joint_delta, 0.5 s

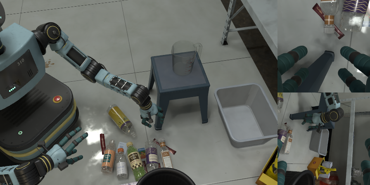R joints 39 31 -21 96 100 -76 -45, 521 -66 455, 10 93 -34, 12 33 94, 112, tips 19 -66 131, 19 66 131, -19 66 131, -19 -66 131. L joints 33 15 -8 72 7 -89 47, 595 331 187, 24 17 -95, -67 -69 -29, 45, tips 19 31 131, 19 -31 131, -19 -31 131, -19 30 131. Torso joints 77. Camera 1076 -372 1477, -40 48 -78, 80 59 -4

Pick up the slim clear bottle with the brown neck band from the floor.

R504500499500501500503500t500500500i500500500m500500500r500500500 L502501502504500494499501t500500499i500500500m500500500r500500500 T446
